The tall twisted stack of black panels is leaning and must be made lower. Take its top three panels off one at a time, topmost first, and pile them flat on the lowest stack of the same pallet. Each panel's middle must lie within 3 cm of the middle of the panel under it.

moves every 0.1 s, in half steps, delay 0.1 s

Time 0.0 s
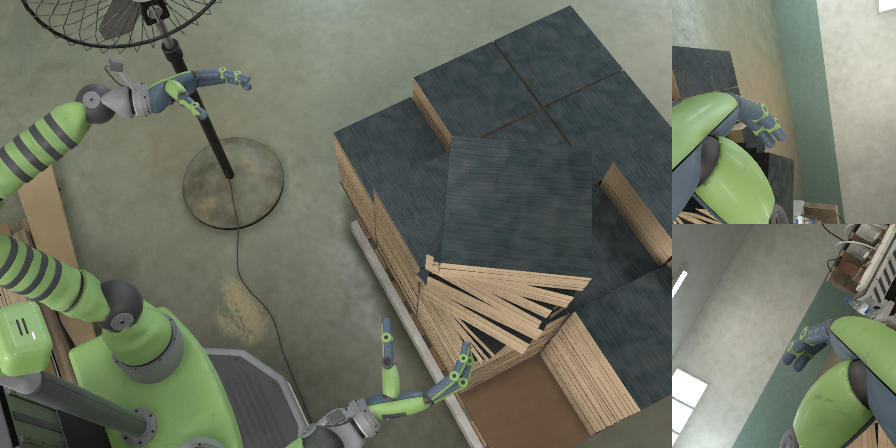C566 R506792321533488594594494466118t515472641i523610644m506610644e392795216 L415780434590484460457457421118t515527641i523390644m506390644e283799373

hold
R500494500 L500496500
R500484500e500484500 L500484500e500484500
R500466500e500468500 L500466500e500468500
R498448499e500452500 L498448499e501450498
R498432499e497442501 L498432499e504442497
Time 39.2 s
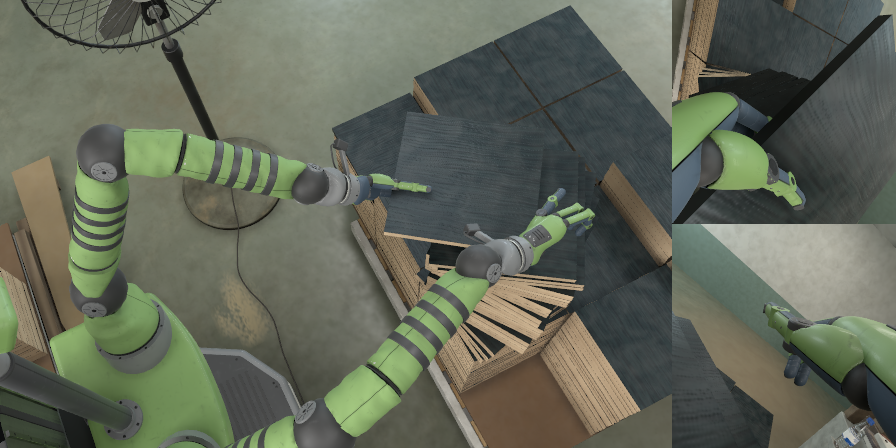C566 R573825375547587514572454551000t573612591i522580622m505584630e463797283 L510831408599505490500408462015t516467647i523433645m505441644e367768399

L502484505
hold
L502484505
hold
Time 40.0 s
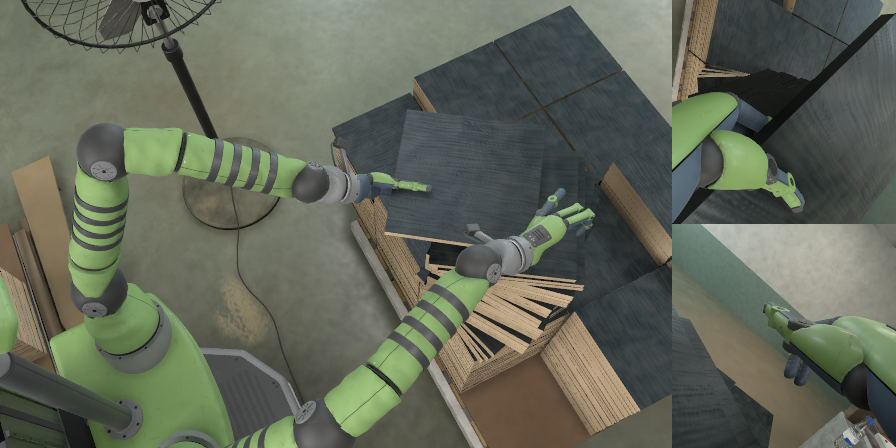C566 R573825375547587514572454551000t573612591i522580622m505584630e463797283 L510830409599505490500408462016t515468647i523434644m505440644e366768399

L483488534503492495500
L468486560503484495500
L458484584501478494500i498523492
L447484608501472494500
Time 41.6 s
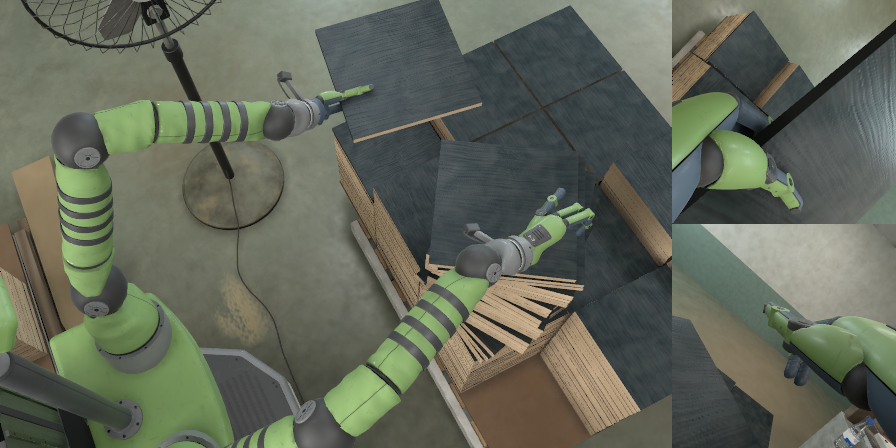C566 R573825375547587514572454551000t573612591i522580622m505584630e464797283 L479831473590505542521408467017t514468646i522434644m505439645e355767404

L450598593505484496500
L458614575504488497500
L466624561
L470632550
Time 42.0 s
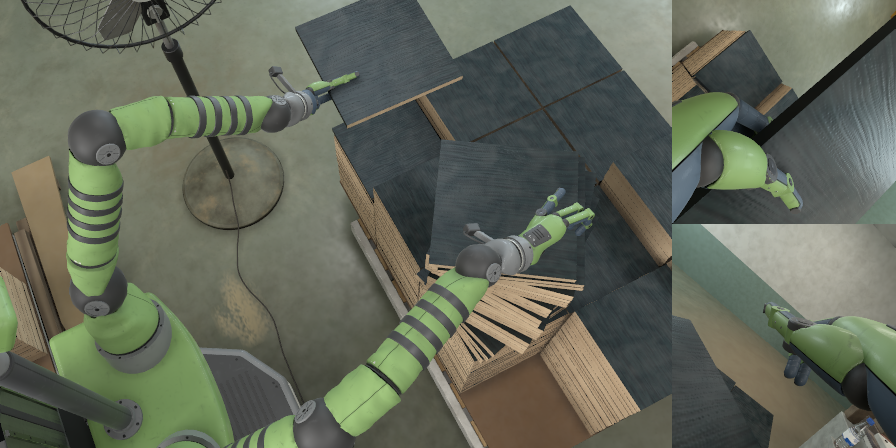C566 R573825375547587514572454551000t573612591i522580622m505584630e463796283 L471845489586505552524408469017t514468646i522434645m505439645e362770408

L473638544
L472640542
R497498496 L474640538
L474642538
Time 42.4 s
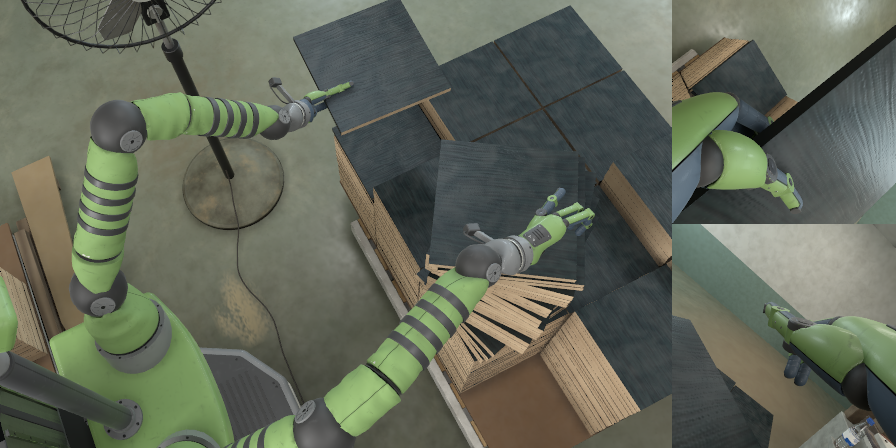C566 R573825375547587514572453551000t573612591i522580622m505584630e463796283 L467867497585506553526408470017t514468646i522434645m505439645e367779419

L474642538
L474644538
L474644538
L474644538
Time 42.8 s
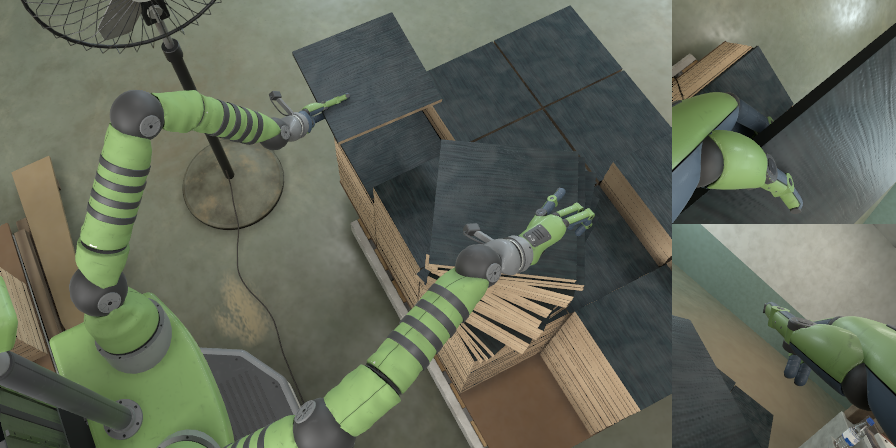C566 R573825375547587513572453551000t573612591i522580622m505584630e463796283 L463889503585506553525408470017t514468646i522434645m505439645e369792433

L474644538
L473644540
L472646537
L472646537
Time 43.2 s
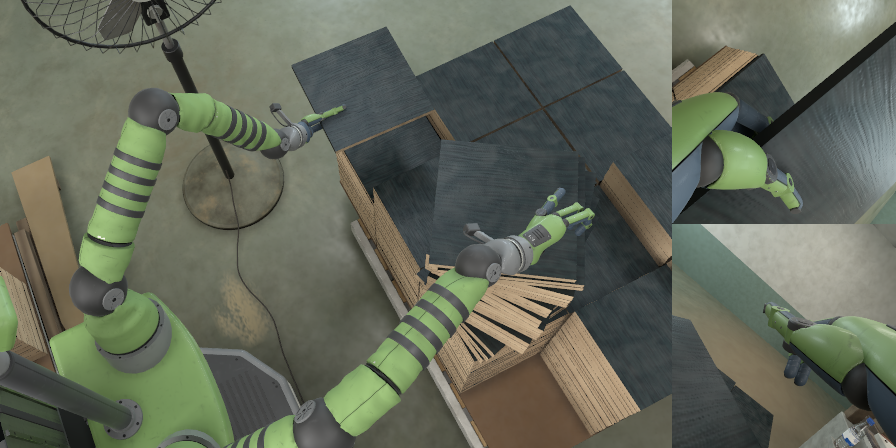C566 R573825375547587513572454551000t573612591i522580622m505584630e463796283 L459915510585506553525408470017t514468646i522434645m505439645e371814448

L474646534
L478646531
L482644524e516638529
L487634515e516632520
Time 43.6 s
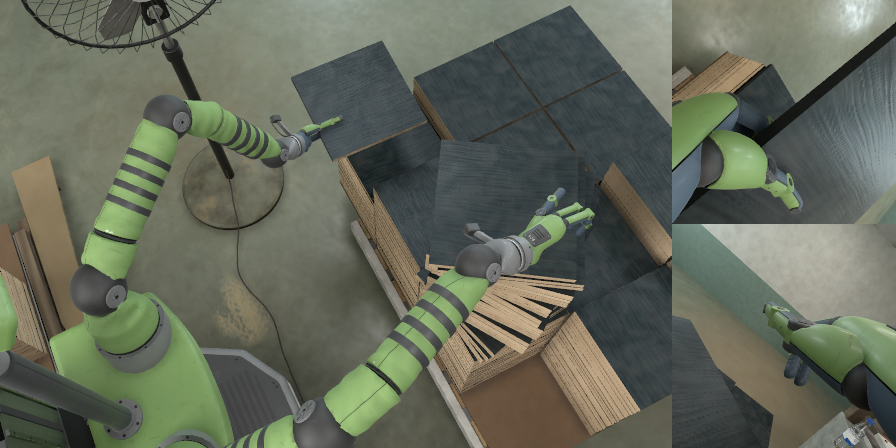C566 R573825375547587513572454551000t573612591i522580622m505584630e463796283 L456938516585506553525408470017t514468646i522434645m505439645e371834455

L491618509e516618512
L495592504e508594507
L497566501e505574503
L498540499e502550501
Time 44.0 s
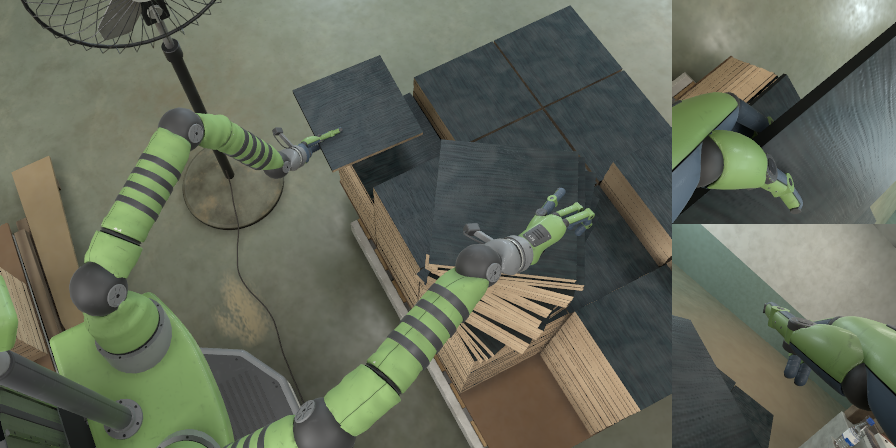C566 R573825375547587513572454551000t573612591i522580622m505584630e463796283 L454955518585506553525408470017t514469646i522434645m505439645e373847456

Le499528502
Le499514502
Le499506502
Lt498476497m500517493e499506502
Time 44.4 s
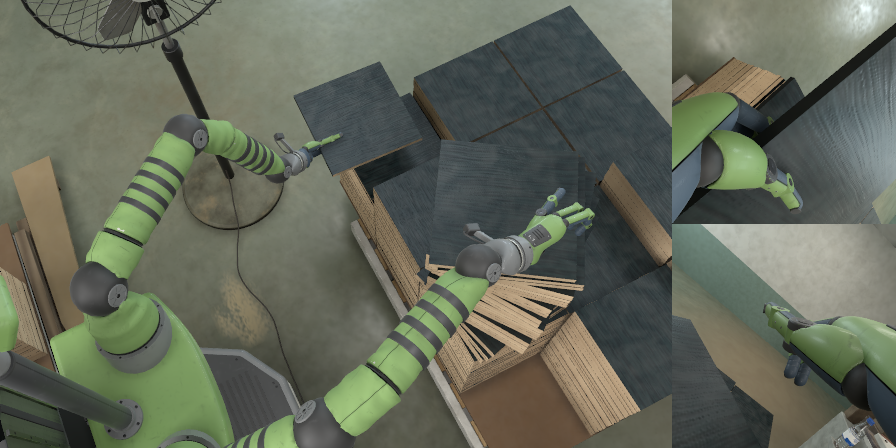C566 R573825375547587513572454551000t573612591i522580622m505584630e463797283 L454961518585506553525408470017t514468646i522434645m505439645e373852457

L501494498506500497500e498506499
Le499504502
Le497504501
Re504504505 L499494497506500497500e497508501
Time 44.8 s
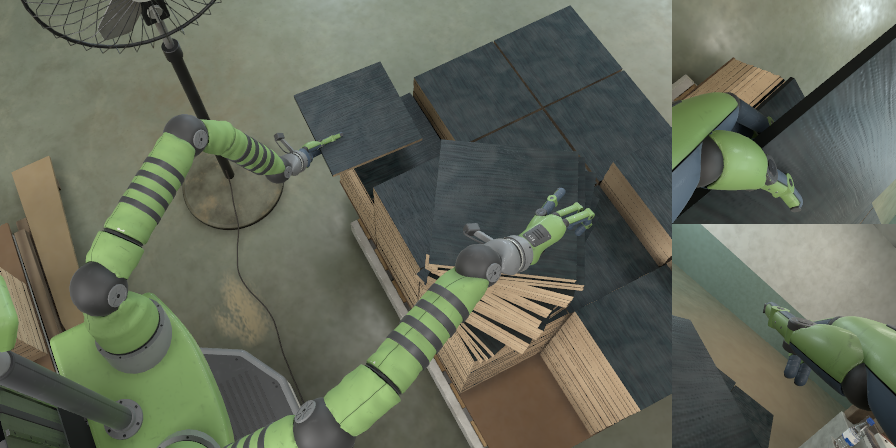C566 R573825375547587513572454551000t573612591i522580622m505584630e463797283 L454961518585506553526408470015t514467647i522434645m505439645e374852457

Le497504501
hold
L499506497
L500522496503498495500
L500548496501498494500
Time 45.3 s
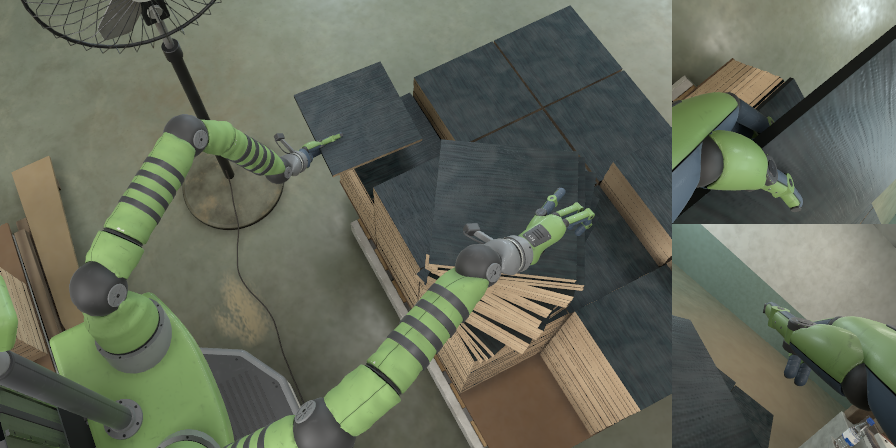C566 R573825375547587513572454551000t573612591i522580622m505584630e463796283 L454961518585506553526408469015t514467647i522434645m505439645e374852457

L501572494499496493500
L502592492498496492500
L502608488496494491500
L504612481
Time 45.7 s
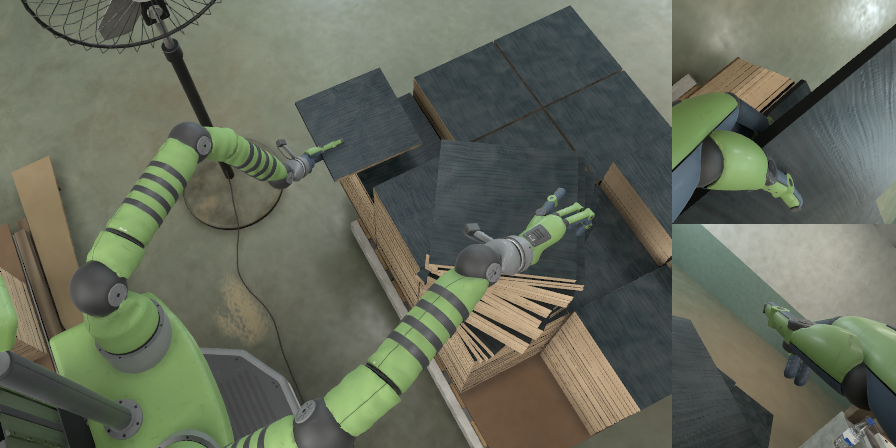C566 R573825375547587513572454551000t573612591i522580622m505584630e463796283 L455973517584506554525407472015t514467647i522434645m505439645e374866456

L507610474499496493500
L512604470501498494500
L514598467
L513586468
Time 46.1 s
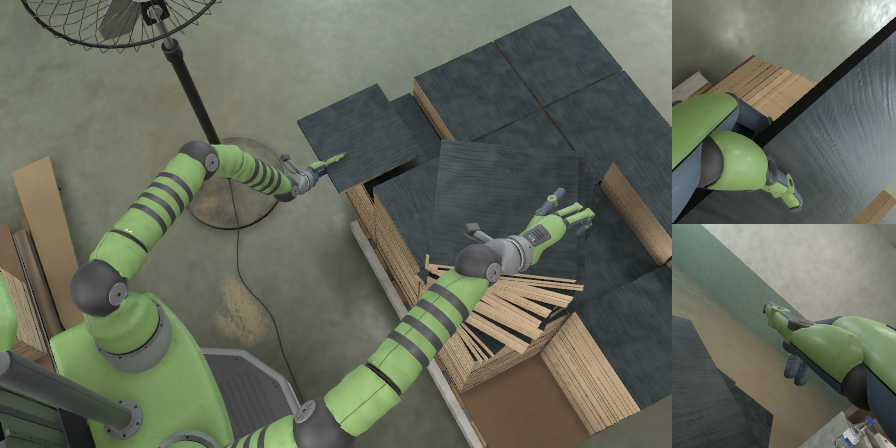C566 R573825375547587513572454551000t573612591i522580622m505584630e463796283 L456988515583506556523406475015t514467647i522434645m505439645e374880453

L510574474
L505558482
L503542490
L500524496
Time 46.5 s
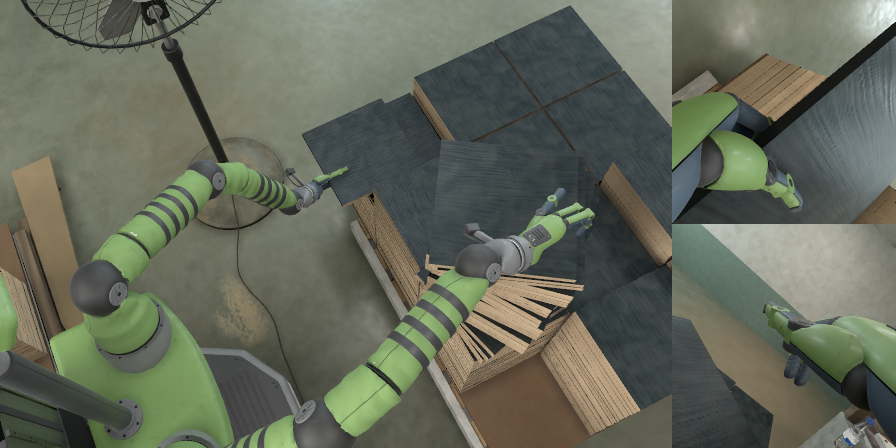C566 R573825375547587513572454551000t573612591i522580622m505584630e463796283 L458999511583506556523406476015t514467647i522434645m505439645e376893448

L499510497
hold
hold
hold
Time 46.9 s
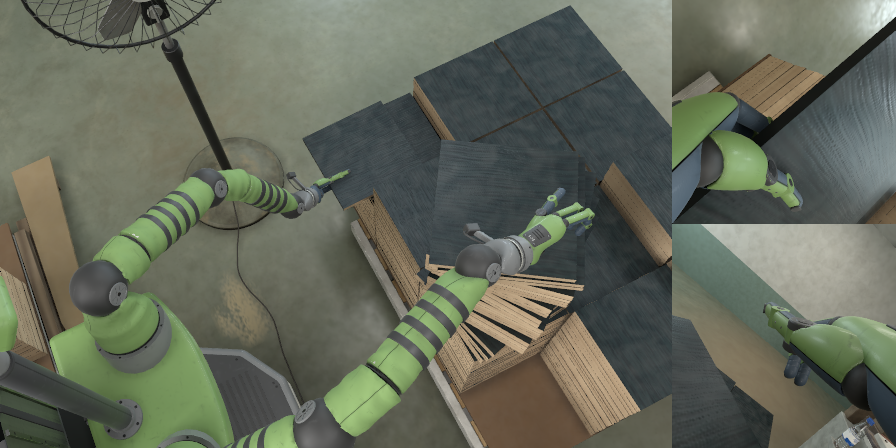C566 R573825375547587513572454551000t573612591i522580622m505584630e463796283 L458999510583506556523406476015t514466647i522434644m505439645e376898445

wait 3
L500496496
L500498496
hold
L500498496
hold
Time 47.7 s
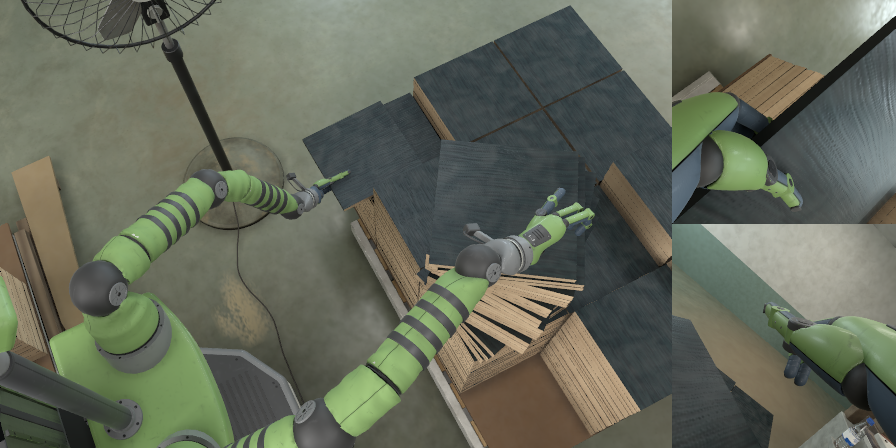C566 R573825375547587513572454551000t573612591i522580622m505584630e463796283 L458999510583506556523406476015t514467647i522434644m505440645e376899445

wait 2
L499498497t498480496i499520493m500514493
L499502497499500502500t499491499i500509498m500507497
Lt500500501i499500500m500500501
Lt500500501i499499500m500499500
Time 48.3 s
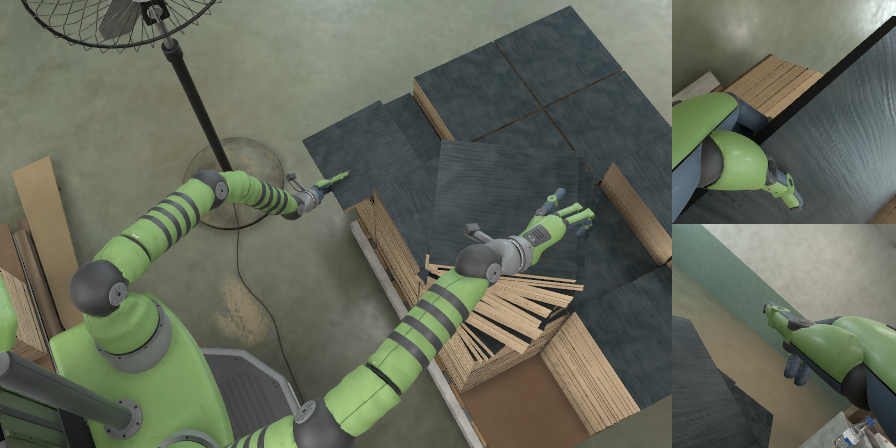C566 R573825375547587513572454551000t573612591i522580622m505584630e464797283 L458999510583506556523406476015t514468647i523434645m505440645e376899445

Lt499500500i500498500m500498500
L499502497t499501500i500497500m500497500
Lt499502500i500496500m500496500
L496502495t500515499i500492499m500492499
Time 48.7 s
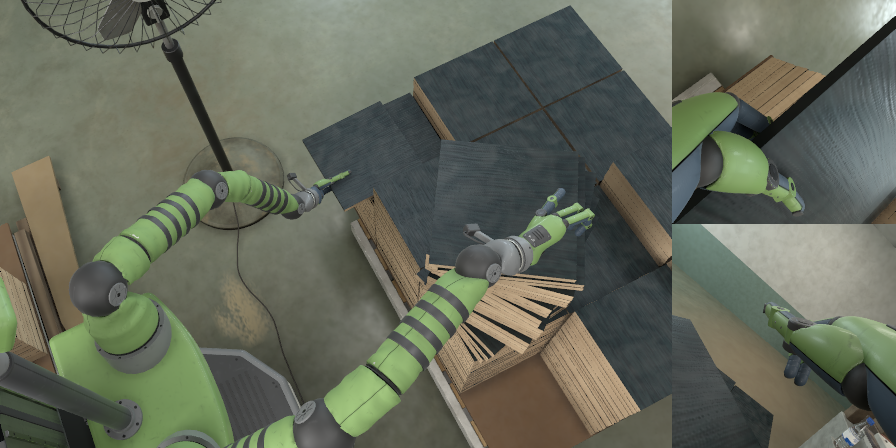C566 R573825375547587513572454551000t573612591i522580622m505584630e464797283 L458999510583507556524406476021t514471648i522432645m505438645e376899445

L481500489t501524497i501488499m501488499e498494503
L463498479t501524496i501492499m501491499
L438496467t501510499i501498500
L418496454t501500500i500503500
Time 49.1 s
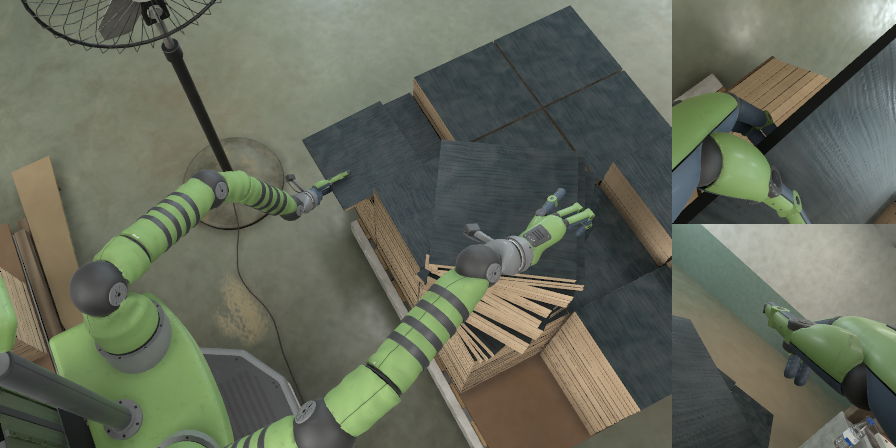C566 R573825375547587513572454551000t573612591i522580622m505584630e464796283 L456999509583506556524406476055t515493646i523421644m506426644e376898445

L403494452t500497500i500504500
L397484463500502504500i500504500
L411466496498508512500i500502500e457432545
L432452531496512519500e473416540
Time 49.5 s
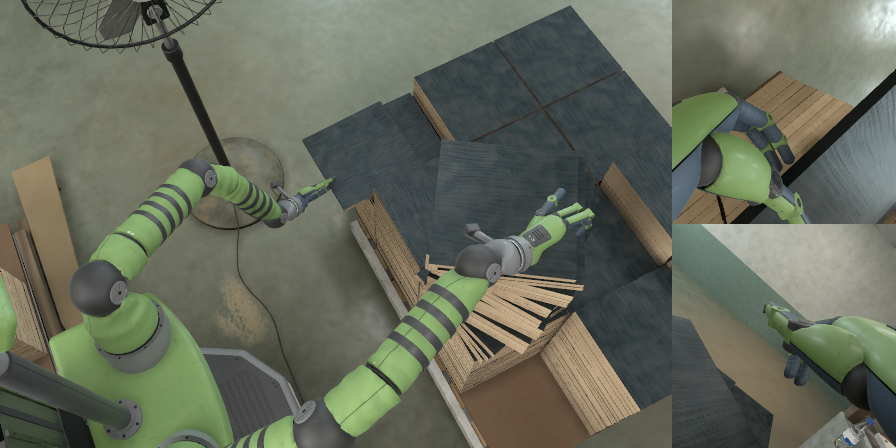C566 R573825375547587513572454551000t573612591i522580622m505584630e464796283 L443999503583507556524406476052t515492646i523425644m506425644e368892451

L472454551496512519500
L508466551497510514500
L542480544
L562490541
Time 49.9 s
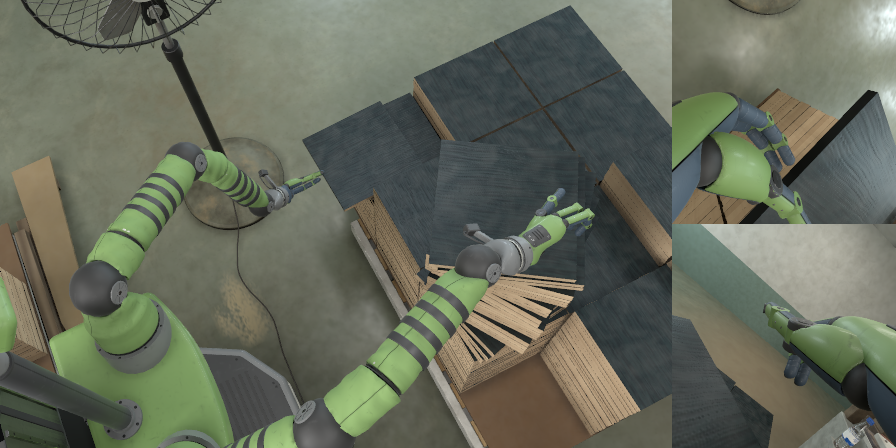C566 R573825375547587513572454551000t573612591i522580622m505584630e464797283 L437999508585516550531408476051t515492646i523425644m506425644e367881456

L574494539
L585494541
L588496540
L586494539
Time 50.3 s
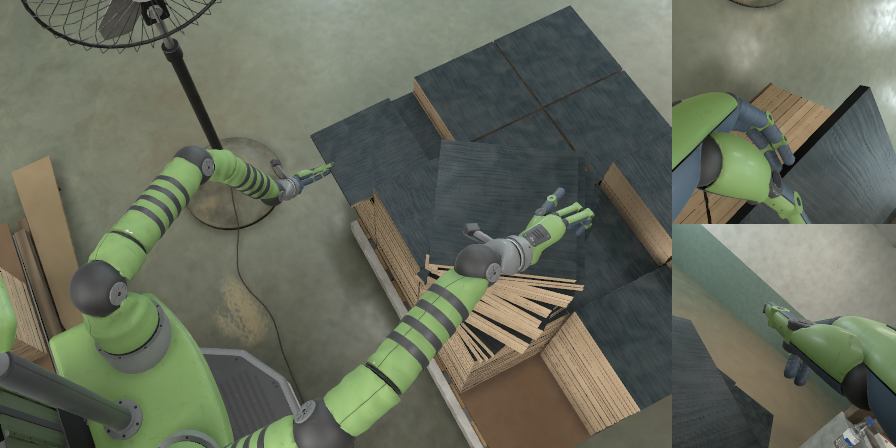C566 R573825375547587514572454551000t573612591i522580622m505584630e464797283 L447999514585517550532408476052t515492646i523425644m506425644e373885452

L575494533i500501500
L563494526
L541494516
hold
